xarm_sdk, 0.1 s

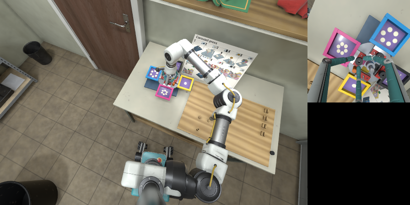R 636 -18 106, 0 -1 -100, 99 -17 0, 32, tips 0 -22 199, 19 11 199, -20 11 199. Base. Camera 138 4 957, 35 6 -93, 16 -99 0
arm.set_servo_cartesian([635.7, -18.3, 105.8, -179.9, 0.5, 80.2])
arm.set_gripper_position(156)
arm.move_thumb(0.0, -22.4, 198.9)
arm.move_index(19.3, 11.5, 199.1)
arm.move_middle(-19.7, 11.1, 199.3)
base.move(0.0, 0.0, 0.0)

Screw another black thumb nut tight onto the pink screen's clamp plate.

arm.set_servo_cartesian([635.8, -18.5, 104.6, -179.9, 0.4, 117.2])
arm.set_gripper_position(154)
arm.move_thumb(0.0, -22.4, 198.8)
arm.move_index(18.4, 10.8, 199.1)
arm.move_middle(-19.1, 10.3, 199.2)
base.move(0.0, 0.1, 0.0)
